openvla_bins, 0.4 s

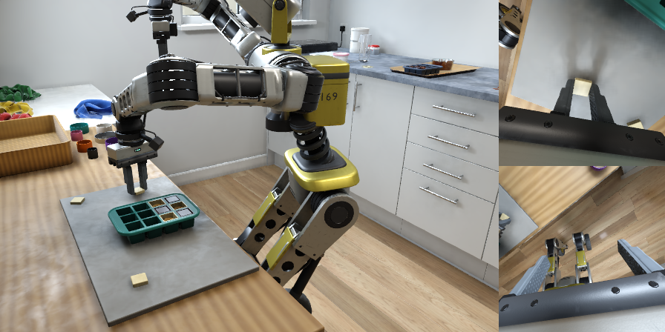R -255 -309 1239, 1 93 38, -16 -37 91, 110. L -287 54 1057, 1 93 38, -70 28 -66, 26. Base. Camera 480, -1 -93 -38

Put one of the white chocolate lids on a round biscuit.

128 128 128 128 128 128 255 145 112 93 128 142 134 54 128 128 128
